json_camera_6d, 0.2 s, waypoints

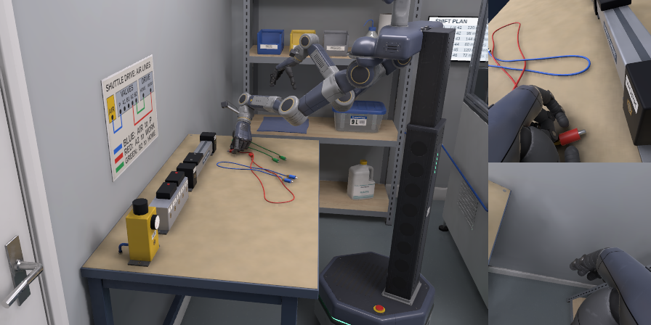R 180 -356 2174, 0 92 38, -84 -20 50, 96, tips 15 -12 123, 21 106 124, 4 106 125, -13 107 122, -28 104 102. L -52 -42 2009, -36 88 30, -17 -38 91, 14, tips 16 -27 106, 17 -68 108, 7 -44 68, -10 -41 59, -22 -41 53. Base. Camera 725, 0 -92 -38
{"right": {"position": [0.180, -0.356, 2.174], "rotation": [-0.537, 0.323, -0.779, -0.844, -0.202, 0.497], "gripper": 0.096, "thumb": [0.015, -0.012, 0.123], "index": [0.021, 0.106, 0.124], "middle": [0.004, 0.106, 0.125], "ring": [-0.013, 0.107, 0.122], "little": [-0.028, 0.104, 0.102]}, "left": {"position": [-0.052, -0.042, 2.009], "rotation": [-0.917, -0.279, -0.285, -0.169, -0.376, 0.911], "gripper": 0.014, "thumb": [0.016, -0.027, 0.106], "index": [0.017, -0.068, 0.108], "middle": [0.007, -0.044, 0.068], "ring": [-0.010, -0.041, 0.059], "little": [-0.022, -0.041, 0.053]}, "base": [0.000, 0.000, 0.000]}

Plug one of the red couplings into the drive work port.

{"right": {"position": [0.180, -0.356, 2.174], "rotation": [-0.537, 0.323, -0.779, -0.844, -0.203, 0.497], "gripper": 0.096, "thumb": [0.015, -0.012, 0.123], "index": [0.021, 0.106, 0.124], "middle": [0.004, 0.106, 0.125], "ring": [-0.013, 0.107, 0.122], "little": [-0.028, 0.104, 0.102]}, "left": {"position": [-0.052, -0.042, 2.009], "rotation": [-0.919, -0.275, -0.282, -0.167, -0.376, 0.911], "gripper": 0.015, "thumb": [0.017, -0.028, 0.106], "index": [0.017, -0.067, 0.108], "middle": [0.007, -0.044, 0.073], "ring": [-0.010, -0.040, 0.064], "little": [-0.021, -0.039, 0.058]}, "base": [0.000, 0.000, 0.000]}
